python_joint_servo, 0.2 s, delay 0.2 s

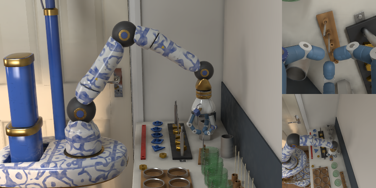R joints -3 26 -4 97 3 57 -129, 531 1 115, 0 1 -100, -60 80 1, 16, tips 0 -16 132, 13 8 133, -14 8 132. Torso joints 464. Base. Camera 326 -1632 720, -2 97 -26, 100 1 -3
arm.servo_j([-0.054, 0.451, -0.075, 1.695, 0.048, 0.996, -2.256])
arm.gripper.move(0.016)
arm.move_thumb(0.000, -0.016, 0.132)
arm.move_index(0.013, 0.008, 0.133)
arm.move_middle(-0.014, 0.008, 0.132)
torso.move(0.464)
base.move(0.000, 0.000, 0.000)

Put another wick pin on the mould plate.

arm.servo_j([-0.050, 0.490, -0.068, 1.726, 0.049, 0.926, -2.257])
arm.gripper.move(0.006)
arm.move_thumb(0.000, -0.011, 0.132)
arm.move_index(0.009, 0.005, 0.133)
arm.move_middle(-0.010, 0.006, 0.132)
